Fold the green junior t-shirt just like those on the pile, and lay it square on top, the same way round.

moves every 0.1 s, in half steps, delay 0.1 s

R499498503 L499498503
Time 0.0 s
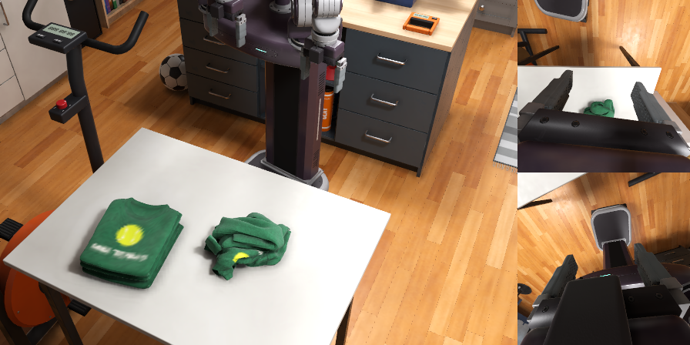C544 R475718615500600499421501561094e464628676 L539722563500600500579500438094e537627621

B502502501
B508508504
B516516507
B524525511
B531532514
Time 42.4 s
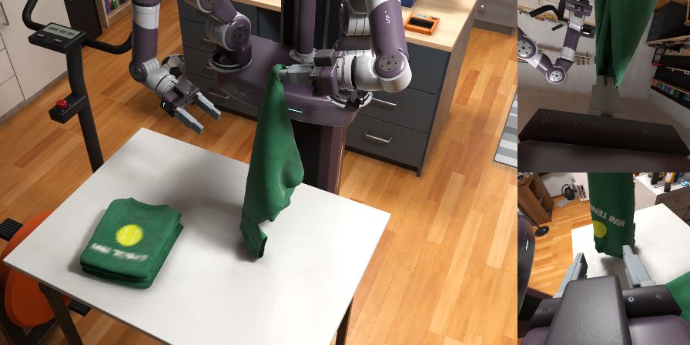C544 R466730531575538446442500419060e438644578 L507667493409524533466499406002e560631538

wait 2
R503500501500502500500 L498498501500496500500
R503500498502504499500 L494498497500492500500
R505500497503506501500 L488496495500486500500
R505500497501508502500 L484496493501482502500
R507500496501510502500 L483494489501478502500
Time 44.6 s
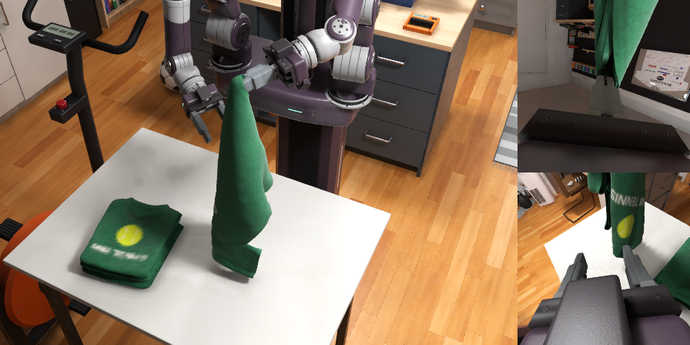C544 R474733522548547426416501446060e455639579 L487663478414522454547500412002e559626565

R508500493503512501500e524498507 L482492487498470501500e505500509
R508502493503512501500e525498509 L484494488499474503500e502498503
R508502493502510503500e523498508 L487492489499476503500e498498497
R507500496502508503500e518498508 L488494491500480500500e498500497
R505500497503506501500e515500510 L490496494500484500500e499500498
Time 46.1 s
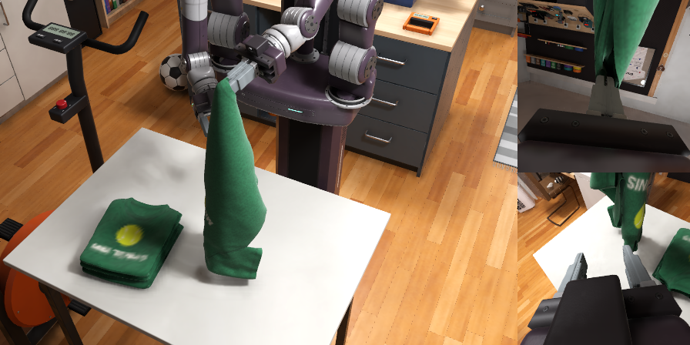C544 R477734519535550421409501460060e463639583 L480662473433521429573500432002e558626565

hold
hold
hold
hold
hold
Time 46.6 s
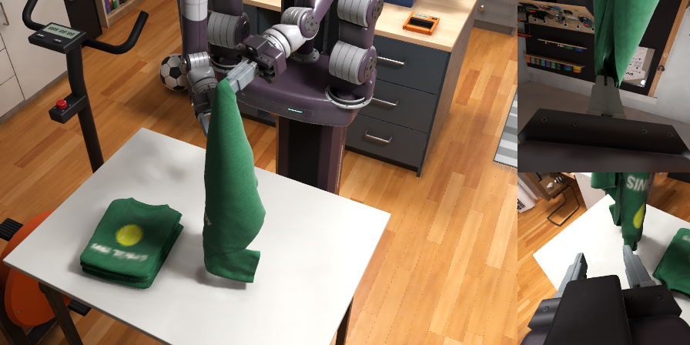C544 R477734519535550421409501459060e463639583 L480662473433521429573500432002e558626565

hold
hold
hold
hold
hold
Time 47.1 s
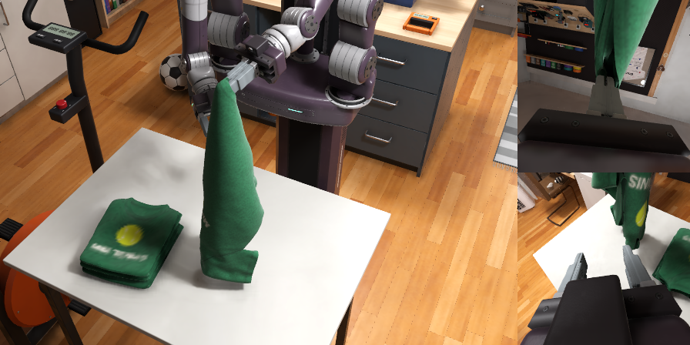C544 R477734519535550421409501459060e463639583 L480662473433521429573500432002e558626565

hold
hold
hold
hold
hold
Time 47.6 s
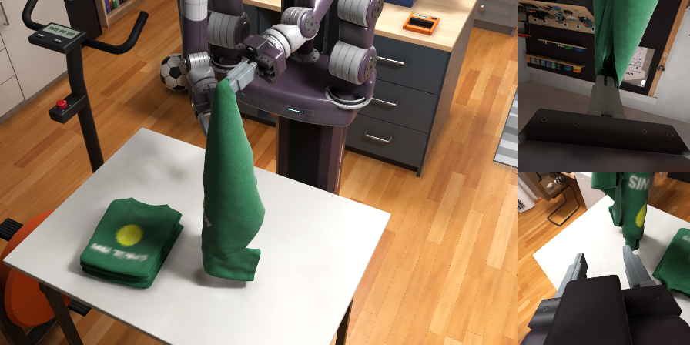C544 R477734519535550421409501459060e463639583 L480662473433521429573500432002e558626565

hold
hold
hold
hold
hold
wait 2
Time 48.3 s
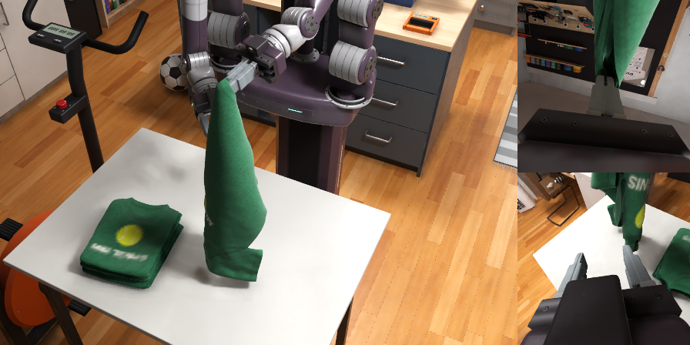C544 R477734519535550421409501459060e463639583 L480662473433521429573500432002e558626565

hold
hold
hold
hold
hold
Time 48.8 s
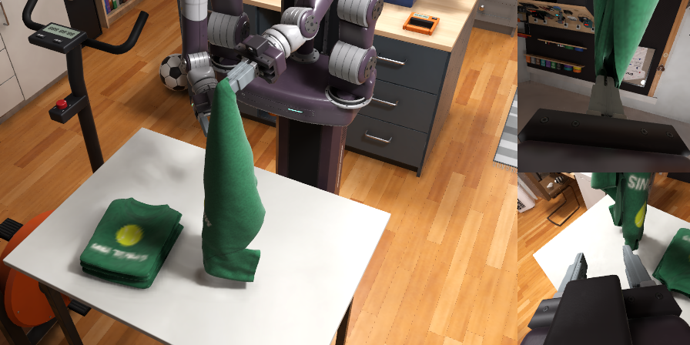C544 R477734519535550421409501459060e463639583 L480662473433521429573500432002e558626565

hold
hold
hold
R498494492497492499480
R491488480494482497500
R485482469492474493500
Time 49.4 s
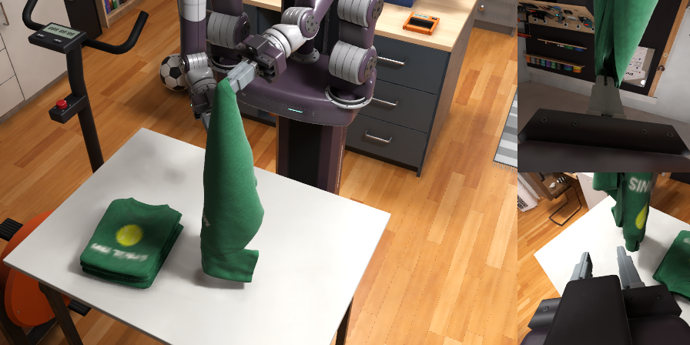C544 R476733517539549422410500456040e462639582 L480662473433521429573500432002e558626565

R482480464491470491500
R480478461488466491500
R480478461488464491500
R480478461488466491500
R481480465488468491500
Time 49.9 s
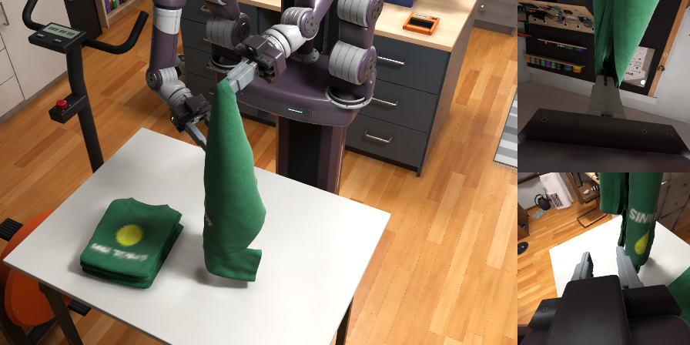C544 R471728507564539434428502431040e452644574 L480662472433521429573500432002e558626565

R484482472489472492500
R489486481493480495500
R495492491496490497500
R499496498
hold
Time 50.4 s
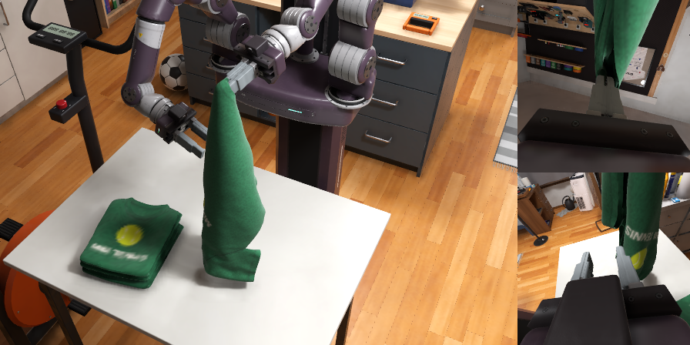C544 R468725501577532445442500418040e445651566 L480662472433521429573500432002e558626565

hold
hold
hold
hold
hold
hold
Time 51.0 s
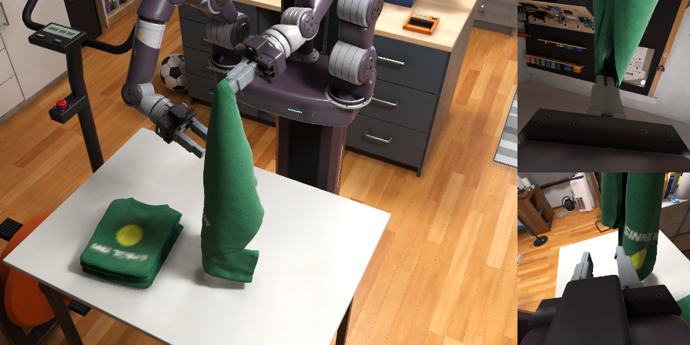C544 R468725501577531445442500419040e445651566 L480662472433521429573500432002e558626565

hold
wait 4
R507494496499498498500
R514488488498496497500
R520484478495492496500
R526482472494490494500
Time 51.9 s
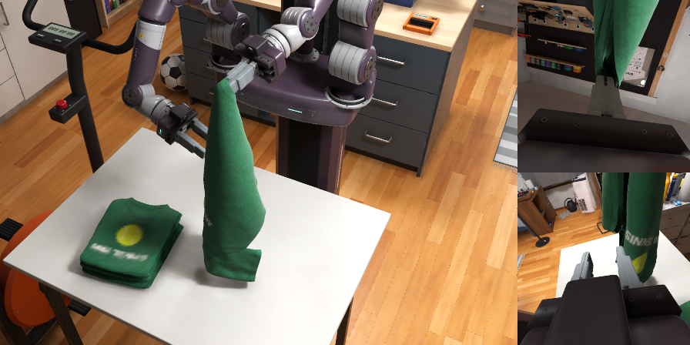C544 R470724499579530446444500417040e445651565 L480662473433521429573500432002e558626565

R530482467495490491500
R529486466495490491500
R528492464494492494500
R527498462496496497500
R527502462
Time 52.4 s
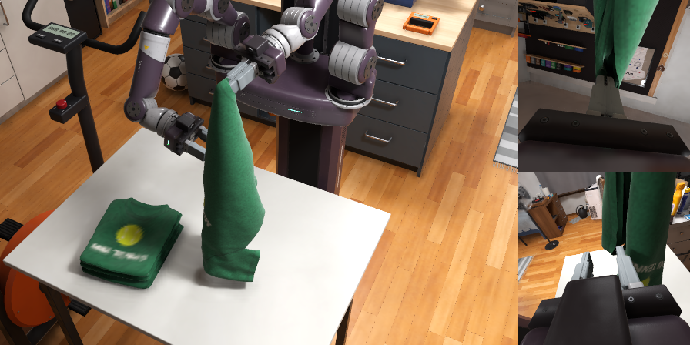C544 R477721490585523453451500413040e447656558 L480662472433521429573500432002e558626565

R529504466
R533504468
R533506473
R526504481
R519504489
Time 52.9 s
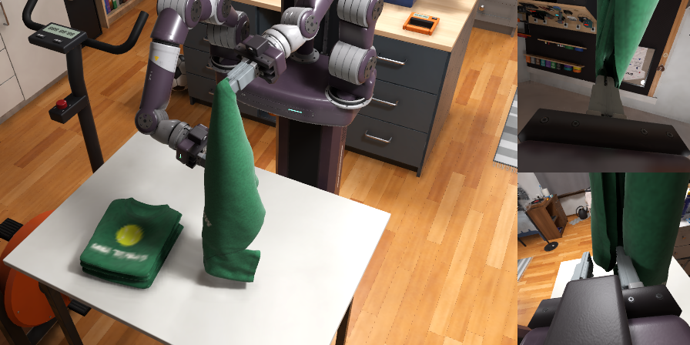C544 R486722481585522453452500412040e452659553 L480662472433521429573501432002e558626565

R509500495
hold
hold
hold
R502498503
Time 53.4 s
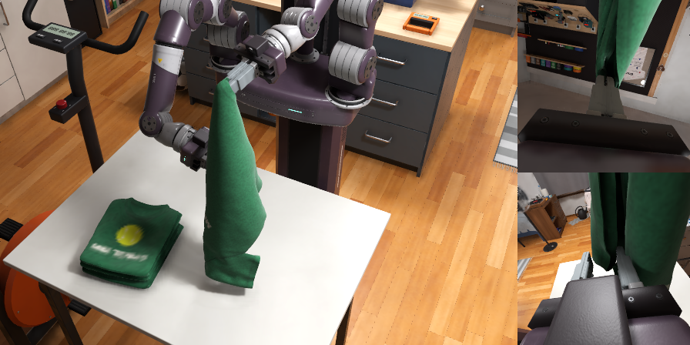C544 R487723479585522452451500413040e453660552 L480662472433521429573500432002e558626565

hold
hold
hold
hold
hold
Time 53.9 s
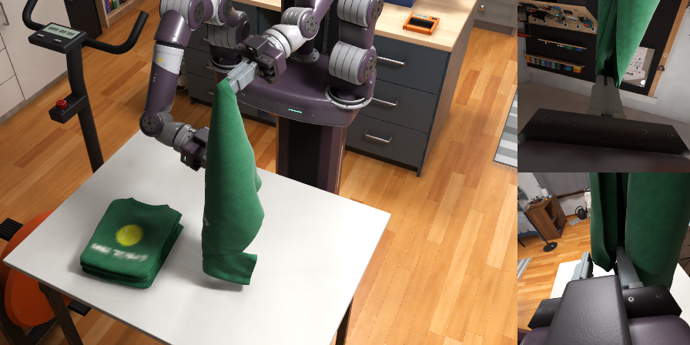C544 R487723480585522452451500413040e453660552 L480662472433521429573501432002e558626565

hold
hold
hold
hold
hold
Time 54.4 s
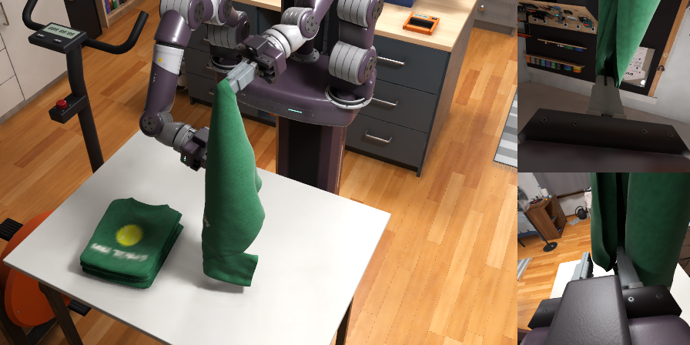C544 R487723480585522452451500413040e453660552 L480662472433521429573501432002e558626565

hold
hold
hold
hold
hold
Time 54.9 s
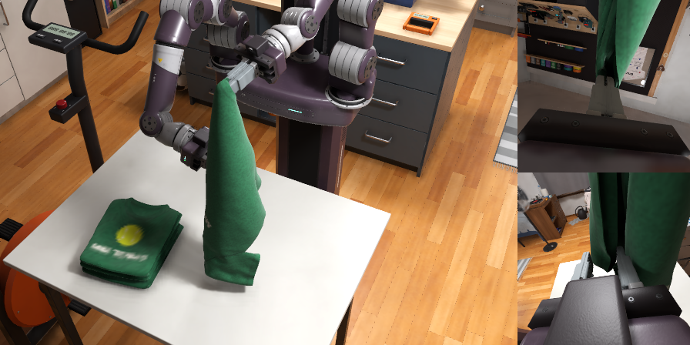C544 R487723480585522452451500413040e453660552 L480662472433521429573501432002e558626565

hold
hold
hold
hold
hold
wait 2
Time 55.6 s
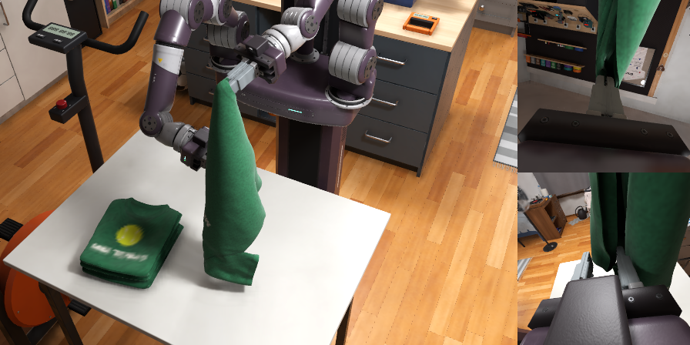C544 R487723480585522452451500413040e453660552 L480662472433521429573501432002e558626565

hold
hold
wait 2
R501498502500500500460
R506500499
R511500496
